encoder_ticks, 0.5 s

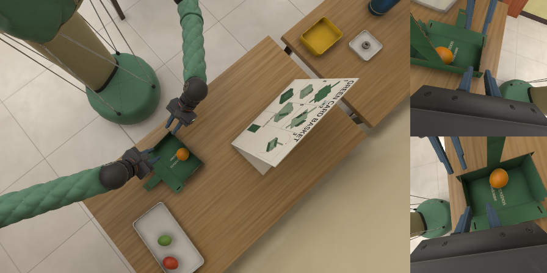R joints 50 69 -75 117 -95 45 -33, 639 -283 859, 18 54 -82, 95 -30 1, 32. L joints 34 19 -53 101 -106 72 -47, 642 -157 851, -17 -72 -67, -97 23 0, 26. Torso joints 756. Camera 847 -243 1759, -7 14 -99, 87 50 0
2621,2831,1192,3377,967,2563,1673,32,2439,2265,1443,3198,840,2863,1508,26,756

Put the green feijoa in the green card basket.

2601,2873,1225,3270,1106,2456,1574,45,2428,2215,1408,3160,794,2834,1511,26,756
